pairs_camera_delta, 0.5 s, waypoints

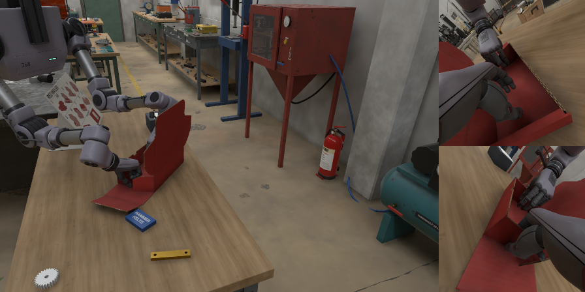R -333 139 1147, 15 86 50, 47 -50 72, 0, tips 15 39 124, 21 50 125, 5 53 125, -12 44 56, -25 30 70. L -266 45 1278, -2 91 42, 33 -39 86, 44, tips 15 -17 124, 23 -76 125, 5 -76 125, -11 -40 66, -27 -37 59. Base. Camera 1447, 1 -89 -45

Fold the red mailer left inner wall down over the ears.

R: position x=-2 y=+6 z=+4 rotation rx=-0.2 ry=+0.4 rz=-0.4 thumb thumb_x=+5 thumb_y=+32 thumb_z=-15 index index_x=-1 index_y=-17 index_z=-8 middle middle_x=+0 middle_y=-16 middle_z=-10 ring ring_x=+0 ring_y=-1 ring_z=+0 little little_x=+0 little_y=+0 little_z=+0 | L: position x=-1 y=+32 z=+18 rotation rx=-0.1 ry=+0.0 rz=-0.1 grip=+1 thumb thumb_x=+0 thumb_y=+0 thumb_z=+0 index index_x=+1 index_y=+0 index_z=+0 middle middle_x=+0 middle_y=+0 middle_z=-1 ring ring_x=+0 ring_y=+0 ring_z=+0 little little_x=+0 little_y=+0 little_z=+0
